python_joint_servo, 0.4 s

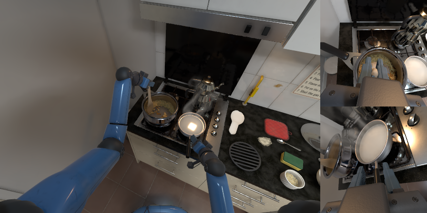R joints -1 -25 125 6 -45 37, 463 -197 201, 82 8 -57, -32 -76 -56, 42. L joints -6 37 84 24 -80 -29, 742 55 366, 56 -47 -68, -64 -77 0, 14. Torso joints 839. Base. Head 0 50. Camera 108 0 911, 64 0 -77, 0 -100 0
right.servo_j([-0.009, -0.432, 2.182, 0.097, -0.792, 0.640])
right.gripper.move(0.042)
left.servo_j([-0.105, 0.647, 1.467, 0.424, -1.402, -0.502])
left.gripper.move(0.014)
torso.move(0.839)
base.move(0.000, 0.000, 0.000)
head.move(0.001, 0.872)

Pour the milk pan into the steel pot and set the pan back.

right.servo_j([-0.007, -0.434, 2.183, 0.100, -0.791, 0.638])
left.servo_j([-0.161, 0.545, 1.649, 0.388, -1.447, -0.427])
left.gripper.move(0.000)
head.move(0.004, 0.871)
